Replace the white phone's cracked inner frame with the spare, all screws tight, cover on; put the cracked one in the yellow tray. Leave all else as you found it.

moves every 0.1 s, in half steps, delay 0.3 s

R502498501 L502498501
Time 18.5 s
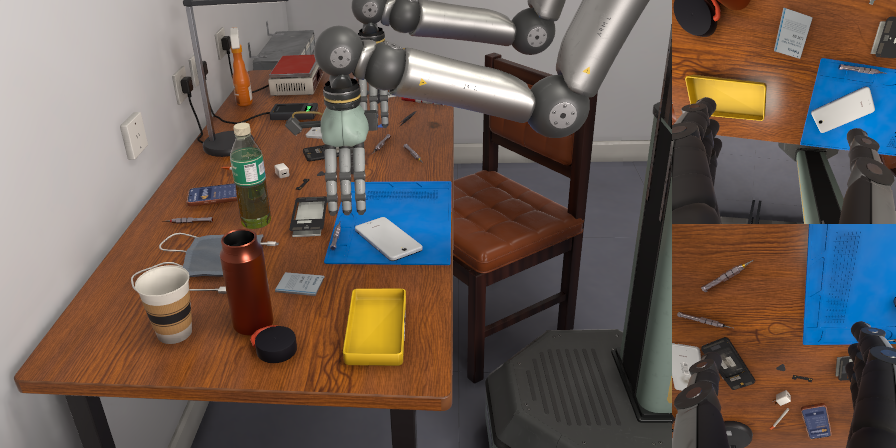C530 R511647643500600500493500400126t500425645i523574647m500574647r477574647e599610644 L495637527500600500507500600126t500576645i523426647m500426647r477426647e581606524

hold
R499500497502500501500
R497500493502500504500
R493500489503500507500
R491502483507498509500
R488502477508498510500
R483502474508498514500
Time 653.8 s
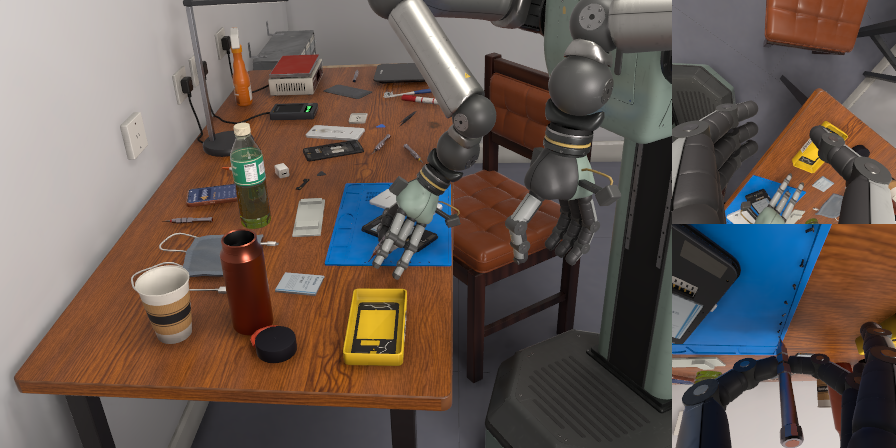C530 R508678544436577493512500401005t500487629i523581644m500510631r477581644e522570588 L563636464484598493411483459053t500536645i523466646m500466646r477466646e641552442

R501498503
R500498504
hold
hold
R501498503
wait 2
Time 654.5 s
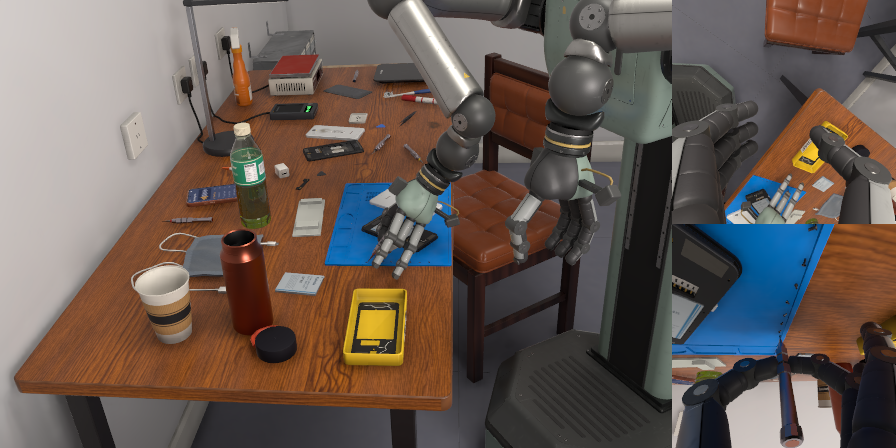C530 R508678544436577493512500401005t500487629i523581644m500510631r477581644e522570589 L563636464484598493411483459053t500536645i523466646m500466646r477466646e641552442

hold
R501496503
hold
R501494503
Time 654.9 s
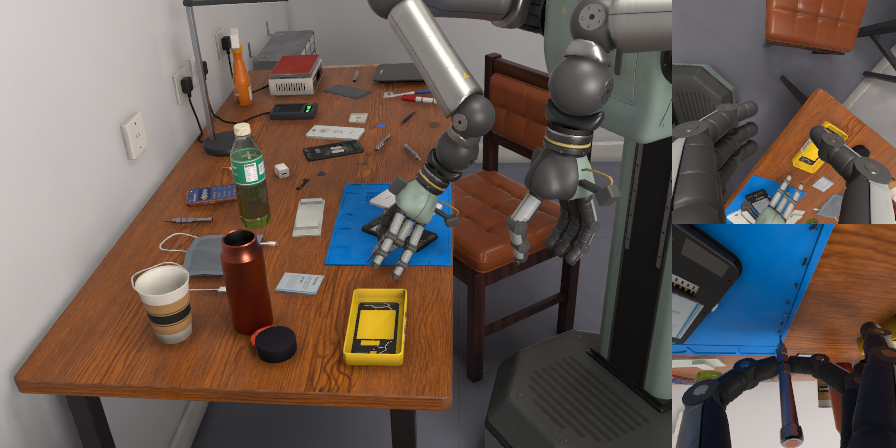C530 R508677544436577493512500401005t500487629i523581644m500510631r477581644e522570589 L563636464484598493411483458053t500536645i523466646m500466646r477466646e641552442

R501494503
R501492503e508488495
R499488502500502496500e504478505
R486480501505502468500t500521483m500467468e479470567
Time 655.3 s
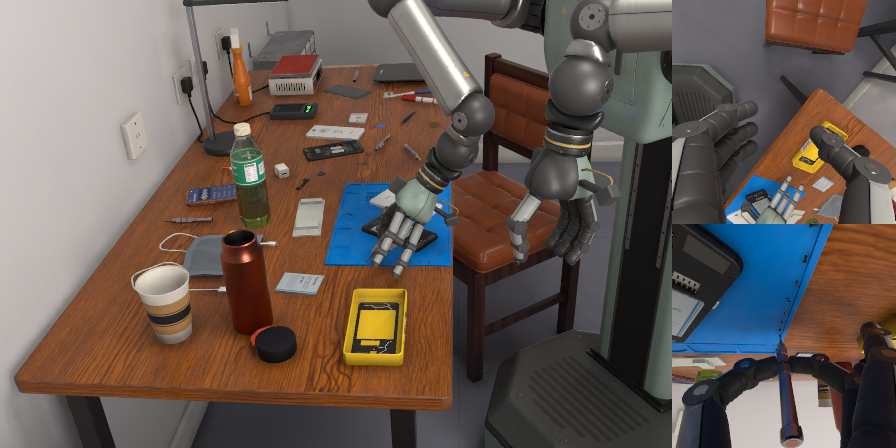C530 R508677544436577493511500401005t500487629i523581644m500510631r477581644e522570589 L563636464484598493411483458053t500536645i523466646m500466646r477466646e641552442

R472474500509502438500e460476618
R462474498508500423500e466492612
R463478496506498422500e479510567
R476482493503498448500
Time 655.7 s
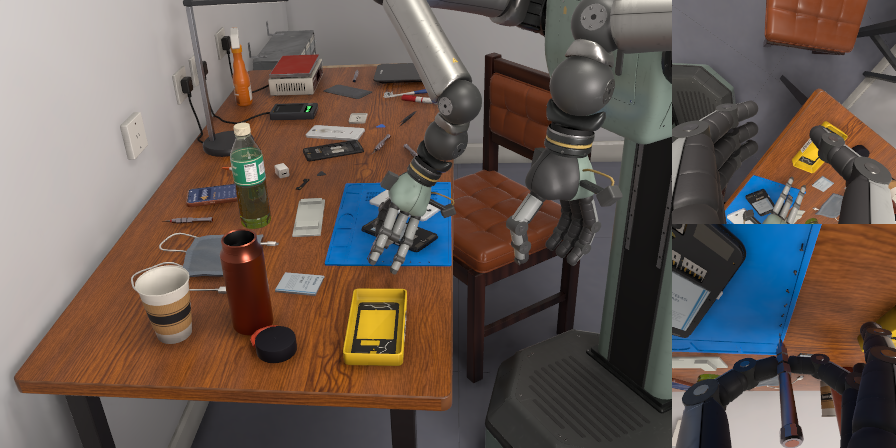C530 R505674544455589497510502401005t500487629i523581644m500510631r477581644e519564601 L563636464484598493411483458053t500536645i523466646m500466646r477466646e641552442

hold
R502498501499500497500
R502498504
hold
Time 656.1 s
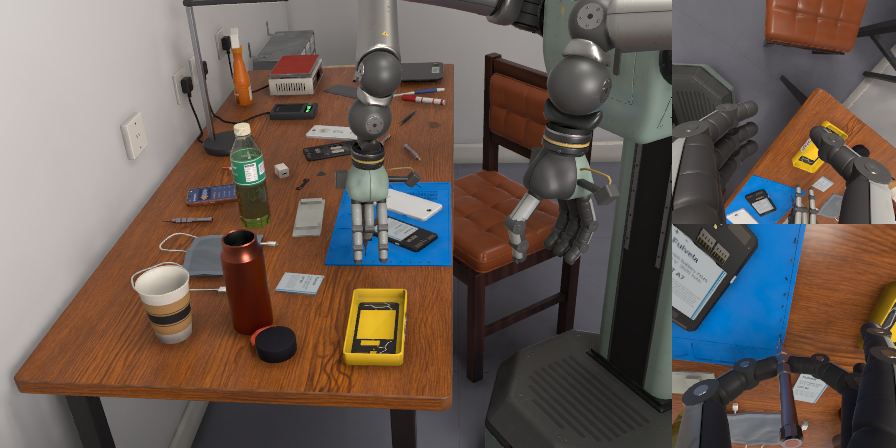C530 R500671543491600499511500401005t500487629i523581644m500510631r477581644e516565610 L563636464484598493411483458053t500536645i523466646m500466646r477466646e641552442

R501500503
hold
hold
R501498505500494500500
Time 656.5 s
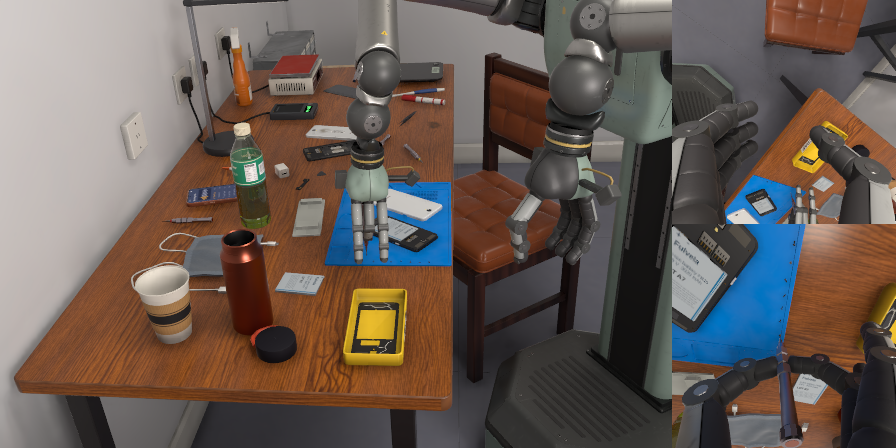C530 R501671543491600499511500401005t500487629i523581644m500510631r477581644e516565610 L563636465484598493411483459053t500536645i523466646m500466646r477466646e641552442

R503496518500458500500
R505492531500420500500
R503492539498404499500
R504492540498400499500e497490552
